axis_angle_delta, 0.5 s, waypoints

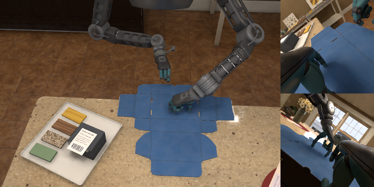R 338 50 27, 54 11 -84, 82 18 55, 29, tips 16 16 107, 16 78 107, 6 43 74, -10 40 66. L 510 116 18, 0 1 -100, -2 100 1, 50, tips 15 -3 124, 15 -91 125, 6 -44 74, -10 -40 66. Base. Camera 1453 26 1150, -67 -7 -74, -8 100 -2

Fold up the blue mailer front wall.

right position: -0.5 1.1 -0.2; rotation: 0.33 -0.92 -0.20 1.7; gripper: 2.9; thumb: 0.0 0.0 0.0; index: -0.1 0.0 0.0; middle: 0.0 0.0 0.0; ring: 0.0 0.0 0.0
left position: 0.0 0.1 -0.9; rotation: 0.25 0.15 0.96 0.2; gripper: 5.0; thumb: 0.0 0.0 0.0; index: -0.1 0.1 0.0; middle: 0.0 0.0 0.0; ring: 0.0 0.0 0.0
base: 0.0 0.0 0.0
